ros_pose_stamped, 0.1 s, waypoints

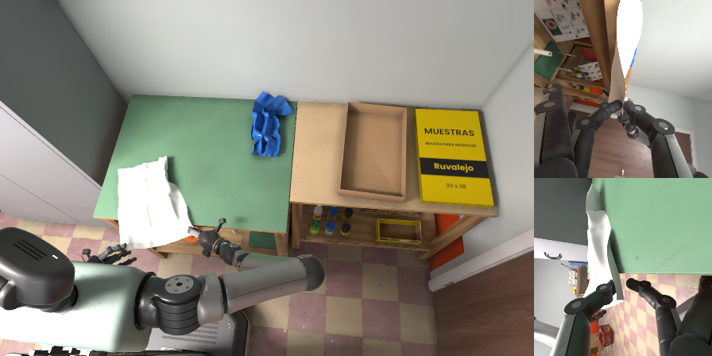R 386 -87 800, 45 79 -41, 9 -50 -86, 7, tips 0 -13 145, 23 102 129, 0 12 147, -23 102 129. L 282 161 832, 70 -70 -10, 14 0 99, 0, tips 0 9 147, 23 -89 140, 0 -8 149, -23 -78 145. Base. Camera 2 -504 2150, 42 10 -90, 10 -99 -6
right_pose: {position: {x: 0.3858, y: -0.0867, z: 0.8004}, orientation: {x: -0.837, y: 0.076, z: -0.222, w: 0.495}}
right_gripper: {position: 0.0075}
right_thumb: {thumb_x: 0.0000, thumb_y: -0.0130, thumb_z: 0.1447}
right_index: {index_x: 0.0230, index_y: 0.1022, index_z: 0.1292}
right_middle: {middle_x: 0.0000, middle_y: 0.0121, middle_z: 0.1469}
right_ring: {ring_x: -0.0230, ring_y: 0.1022, ring_z: 0.1293}
left_pose: {position: {x: 0.2822, y: 0.1606, z: 0.8324}, orientation: {x: 0.669, y: 0.318, z: 0.225, w: 0.633}}
left_gripper: {position: 0.0000}
left_thumb: {thumb_x: 0.0000, thumb_y: 0.0087, thumb_z: 0.1467}
left_index: {index_x: 0.0230, index_y: -0.0886, index_z: 0.1403}
left_middle: {middle_x: 0.0000, middle_y: -0.0084, middle_z: 0.1487}
left_ring: {ring_x: -0.0230, ring_y: -0.0777, ring_z: 0.1449}
base: {forward: 0.0000, left: 0.0000, turn_left: 0.000}

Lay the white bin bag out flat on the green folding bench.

right_pose: {position: {x: 0.3873, y: -0.0916, z: 0.7997}, orientation: {x: -0.837, y: 0.076, z: -0.222, w: 0.495}}
right_gripper: {position: 0.0085}
right_thumb: {thumb_x: 0.0000, thumb_y: -0.0135, thumb_z: 0.1449}
right_middle: {middle_x: 0.0000, middle_y: 0.0120, middle_z: 0.1470}
right_ring: {ring_x: -0.0230, ring_y: 0.1025, ring_z: 0.1290}
left_pose: {position: {x: 0.2823, y: 0.1607, z: 0.8320}, orientation: {x: 0.668, y: 0.321, z: 0.227, w: 0.632}}
left_thumb: {thumb_x: 0.0000, thumb_y: -0.0071, thumb_z: 0.1389}
left_index: {index_x: 0.0230, index_y: -0.0895, index_z: 0.1399}
left_middle: {middle_x: 0.0000, middle_y: 0.0147, middle_z: 0.1368}
left_ring: {ring_x: -0.0230, ring_y: -0.0778, ring_z: 0.1448}
base: {forward: 0.0004, left: 0.0002, turn_left: 0.000}
